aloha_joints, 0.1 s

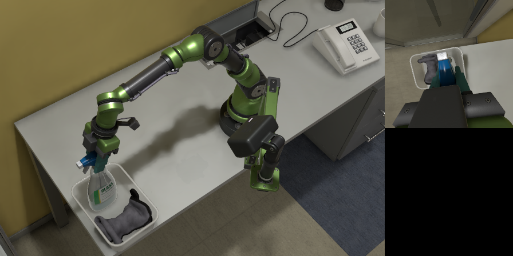R joints -33 32 16 68 -29 73 -19, 410 388 230, 21 23 -95, 73 -68 0, 31. Camera 119 1077 1404, 3 -59 -81, -99 -13 6
[-0.582, 0.566, 0.272, 1.195, -0.504, 1.273, -0.338, 0.33]

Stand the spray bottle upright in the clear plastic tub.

[-0.582, 0.568, 0.271, 1.194, -0.505, 1.275, -0.339, 0.70]
